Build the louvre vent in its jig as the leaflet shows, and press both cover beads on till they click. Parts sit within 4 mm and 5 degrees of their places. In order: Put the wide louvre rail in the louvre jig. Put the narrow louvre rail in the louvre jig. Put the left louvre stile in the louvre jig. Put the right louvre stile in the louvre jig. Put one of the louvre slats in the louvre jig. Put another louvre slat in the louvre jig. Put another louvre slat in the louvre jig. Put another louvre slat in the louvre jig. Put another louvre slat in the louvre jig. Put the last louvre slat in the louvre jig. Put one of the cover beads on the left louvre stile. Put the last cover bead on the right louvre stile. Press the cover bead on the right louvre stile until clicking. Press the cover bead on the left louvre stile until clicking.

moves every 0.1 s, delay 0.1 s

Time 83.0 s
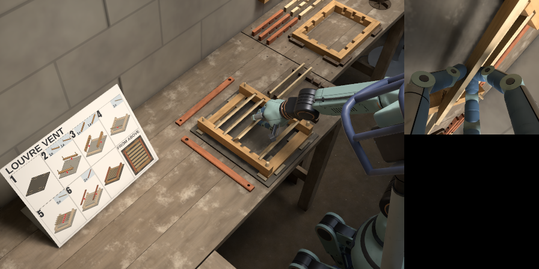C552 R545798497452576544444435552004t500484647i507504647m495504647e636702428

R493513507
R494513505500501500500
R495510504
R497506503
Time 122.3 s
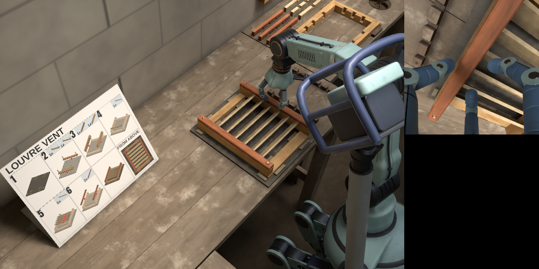C552 R562794517501600502433503426046t500469647i527515647m473515646e608704447

R503499501505500506500t500505500i495498500m505497500
R503500501505500507500t500505500i495498500m505497500
R503500501506501507500t500505500i495498500m505497500
R502500501506501507500t500505500i495497500m505497500
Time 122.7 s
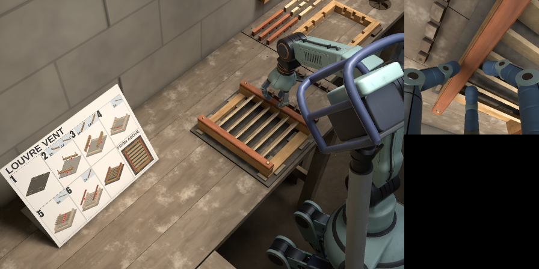C552 R563794517492599510433502426031t500476647i520512647m480512647e612703440

R502500500506500507500t500505500i496497500m505497500
R503500500506500507500t500505500i495497500m505497500
R503501501506500507500t500505500i495497500m505497500
R502502501505500507500t500505500i495497500m505497500
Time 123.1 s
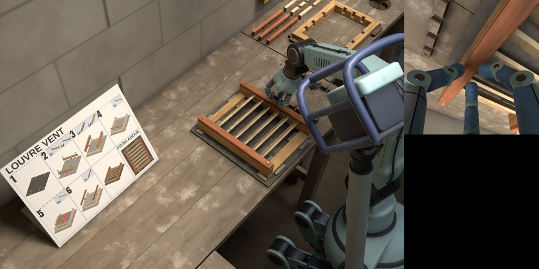C552 R564794518481596519432501427018t500483647i515509647m485508647e616702434

R501502500504500506500t500505500i495497500m505497500
R501502500504500505500t500505500i495497500m506497500
R501503500t500505500i495497500m506497500
R501505500t500505499i495497499m506497499
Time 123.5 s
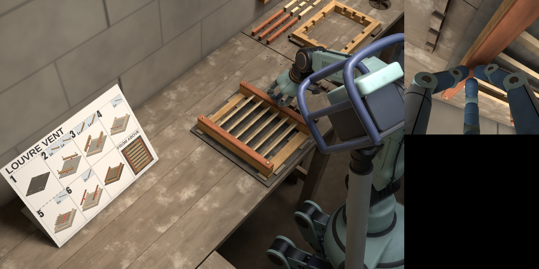C552 R564795518473593525432500427005t500489647i509505647m491505647e617702431

R500505500t500505500i495497499m504497499
R500505500t500503499i496498498m505497498
R500506500t500504498i494497497m507496496
R499508500t500505497m508496496
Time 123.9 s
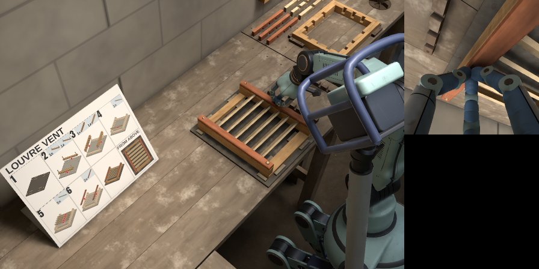C552 R564797518473593525432500427000t500492647i505504646m493504648e617702431

R499509501t500508496i491495495m512494493
R499511501t500516491i483490488m522489485
R499512501t500523486i476485481m530484476
R499514501
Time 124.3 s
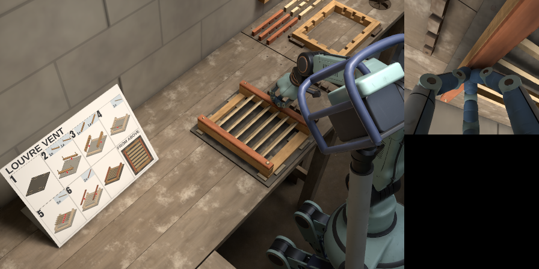C552 R565797518473593526432500427000t500492647i504503645m493503648e617702432

Rt500522486
Rm529485477
hold
hold
R499503501
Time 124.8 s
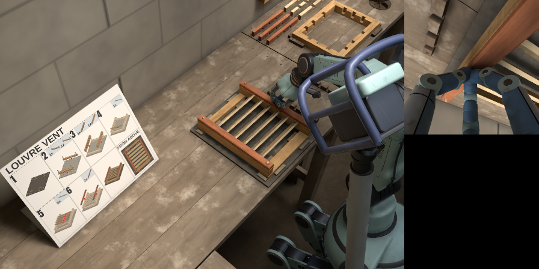C552 R565798518472592526432500427000t500492647i503502644m493502647e617702431

R497493499
R487485488500500499500
R477481475
R470486467
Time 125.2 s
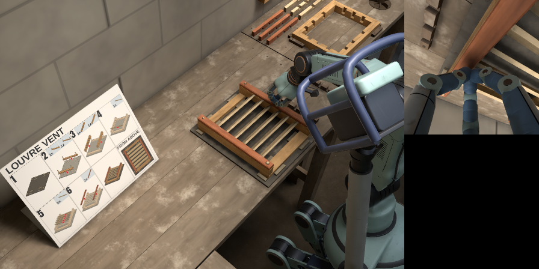C552 R559793513474593526432501427000t500493647i503502645m494501647e621701429

R466494464499500501500
R464498462498499502500
R463499462497499503500
R464500462497499502500
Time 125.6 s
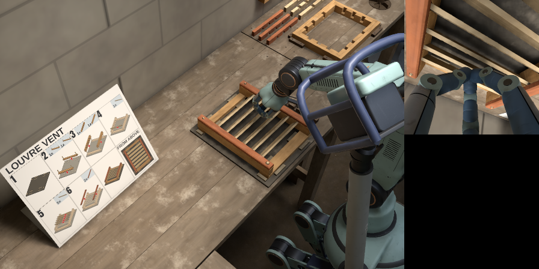C552 R546791498472593525432500427000t500493647i503502645m494501647e626701431

R464501462t500516490i483489487m522489484
R465503463500500500500t500509495i491494494m514494492
R468505466501501499500t500502498i499498499m506498497
R477510476501500499500m505498497
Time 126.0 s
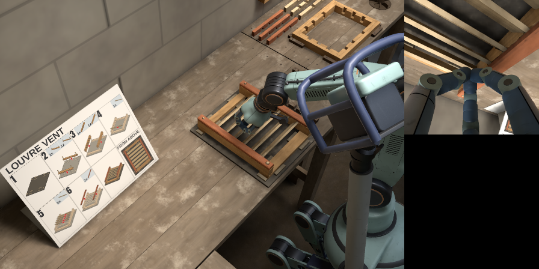C552 R531791482472593525432499426000t500492647i504502645m493502648e626701439

R487512487
R495510494500500500500
R499507498
R500506500
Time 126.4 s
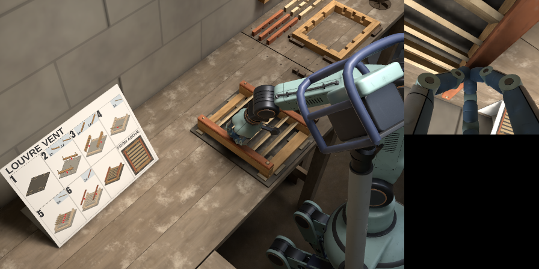C552 R525796477473593526432501427000t500491647i505502646m493502647e620702443

R500505501
R500505500i498498498
R501506500
R500508501
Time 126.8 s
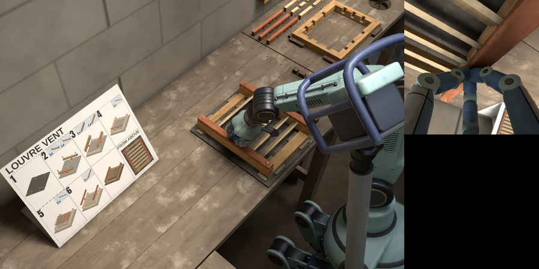C552 R525797476473593526432501427000t500490647i504502644m492502647e619702443

R500509501t500507497i495496498m510495494
R500511501t500515492i485491490m520490486
R500513501t500522486i477486482m529485477
hold
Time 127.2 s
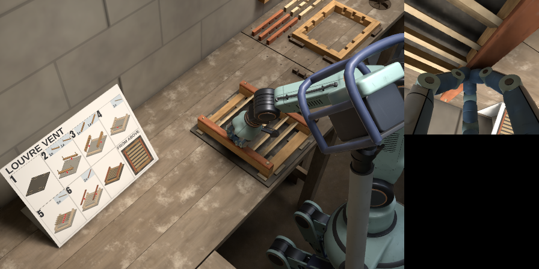C552 R526798477472592526432500427000t500491646i503502644m492502647e619702443

Rt500522487
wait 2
R500499500t500515493i484490490m523490486
R500485500t500481507i515508508m491508505
R499468500499500500500t500442506i554531508m450532505
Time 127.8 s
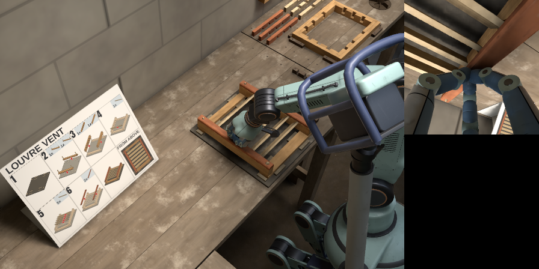C552 R526798477473593526432501427000t500492646i503502644m493501647e620702443

R501458500498500501500t500432500i562536503m437539499
R503457499497499501500t500448493i552530494
R504457498497499502500
R508457497496499502500m491506496
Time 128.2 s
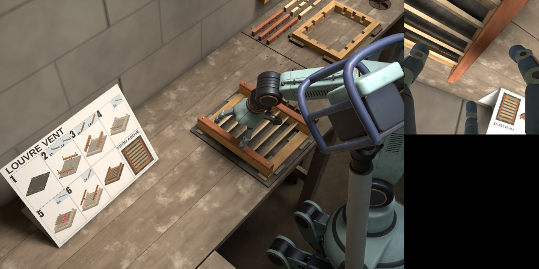C552 R526779476471593523433497426135t500422648i564537650m435537649e628702440

R514461494496499502500
R523473489496499502500
R531485486497500502500
R529494487498500501500
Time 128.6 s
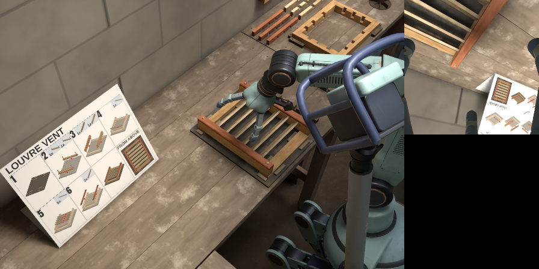C552 R532765473468593518434492426142t500418646i571541646m430541647e636702438

R521498491
R510500495499500500500
R503501498
hold
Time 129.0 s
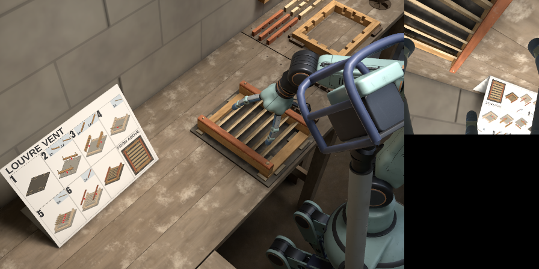C552 R542763469467593516434489426142t500418646i571541646m430541647e647703434

hold
hold
hold
hold
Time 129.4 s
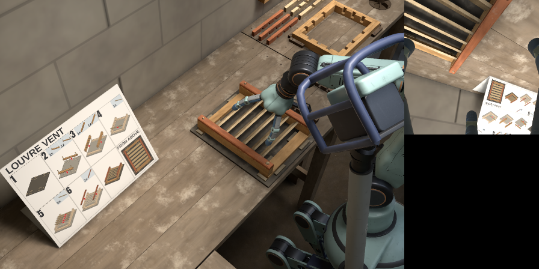C552 R542764469467593516434489426142t500418646i571541646m430541647e646703434

hold
hold
hold
hold
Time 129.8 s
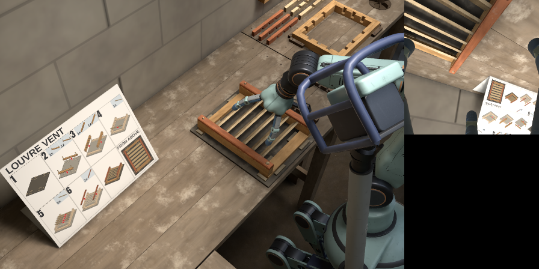C552 R542764469467593516434489426142t500418646i571541646m430541647e646703434

done
